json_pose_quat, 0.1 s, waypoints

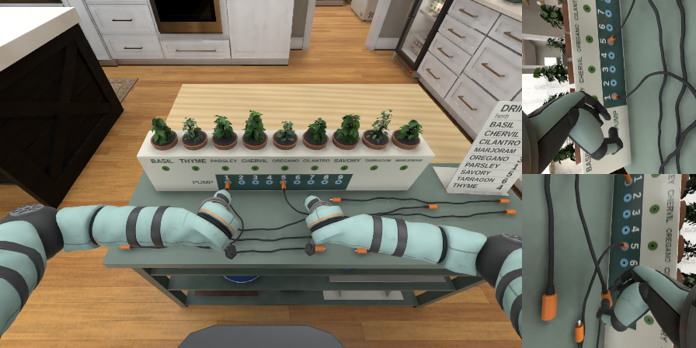R 471 -179 830, 26 -54 -80, 88 48 -3, 2, tips 15 29 90, 15 51 92, 6 37 53. L 444 133 897, 29 58 -77, -89 45 0, 8, tips 14 -25 90, 15 -54 91, 5 -37 62. Base. Head 0 45. Camera 117 0 1411, 65 0 -76, 0 -100 0
{"right": {"position": [0.471, -0.179, 0.830], "rotation": [0.264, 0.481, 0.818, -0.176], "gripper": 0.002, "thumb": [0.015, 0.029, 0.090], "index": [0.015, 0.051, 0.092], "middle": [0.006, 0.037, 0.053]}, "left": {"position": [0.444, 0.133, 0.897], "rotation": [0.290, -0.494, 0.799, 0.180], "gripper": 0.008, "thumb": [0.014, -0.025, 0.090], "index": [0.015, -0.054, 0.091], "middle": [0.005, -0.037, 0.062]}, "base": [0.000, 0.000, 0.000], "head": [0.000, 0.778]}

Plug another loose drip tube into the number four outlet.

{"right": {"position": [0.478, -0.165, 0.843], "rotation": [0.266, 0.386, 0.872, -0.141], "gripper": 0.000, "thumb": [0.017, 0.045, 0.080], "index": [0.019, 0.034, 0.080]}, "left": {"index": [0.015, -0.053, 0.091]}, "head": [-0.012, 0.769]}
